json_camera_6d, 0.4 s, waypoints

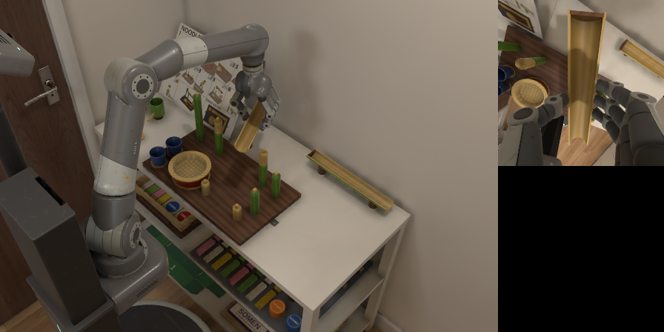R 20 -156 1698, 5 71 70, 94 21 -27, 42, tips 0 -33 175, 30 32 178, 0 33 178, -30 33 178. Base. Camera 1371, 0 -70 -71
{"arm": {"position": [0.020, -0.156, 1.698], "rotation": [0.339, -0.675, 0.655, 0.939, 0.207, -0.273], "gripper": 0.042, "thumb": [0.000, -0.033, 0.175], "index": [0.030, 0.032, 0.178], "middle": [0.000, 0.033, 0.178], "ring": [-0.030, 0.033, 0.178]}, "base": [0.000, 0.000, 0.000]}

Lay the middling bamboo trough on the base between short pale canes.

{"arm": {"position": [-0.004, -0.131, 1.674], "rotation": [0.706, -0.501, 0.500, 0.707, 0.468, -0.530], "gripper": 0.028, "thumb": [0.000, -0.019, 0.171], "index": [0.030, 0.024, 0.176], "middle": [0.000, 0.023, 0.176], "ring": [-0.030, 0.024, 0.176]}, "base": [0.000, 0.000, 0.000]}
